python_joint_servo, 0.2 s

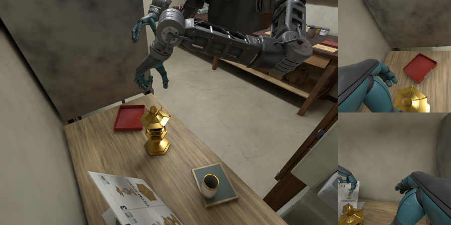R joints 14 28 -17 137 28 -73 55, 488 -94 425, 25 60 -76, 96 -8 26, 96, tips 15 -12 123, 21 106 124, 4 106 125, -13 107 122. L joints 64 38 -53 82 77 -80 -11, 613 184 361, -18 5 -98, -66 73 16, 62, tips 15 -8 124, 24 -85 125, 6 -86 125, -10 -40 66. Torso joints 530. Camera 847 652 690, -40 -63 -66, -84 55 -2
right.servo_j([0.244, 0.483, -0.293, 2.395, 0.496, -1.272, 0.957])
right.gripper.move(0.096)
right.move_thumb(0.015, -0.012, 0.123)
right.move_index(0.021, 0.106, 0.124)
right.move_middle(0.004, 0.106, 0.125)
right.move_ring(-0.013, 0.107, 0.122)
left.servo_j([1.117, 0.663, -0.918, 1.434, 1.350, -1.401, -0.185])
left.gripper.move(0.062)
left.move_thumb(0.015, -0.008, 0.124)
left.move_index(0.024, -0.085, 0.125)
left.move_middle(0.006, -0.086, 0.125)
left.move_ring(-0.010, -0.040, 0.066)
torso.move(0.530)

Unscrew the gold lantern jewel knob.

right.servo_j([0.244, 0.483, -0.292, 2.395, 0.497, -1.271, 0.957])
left.servo_j([1.170, 0.564, -0.990, 1.309, 1.324, -1.458, -0.438])
left.move_middle(0.007, -0.085, 0.125)
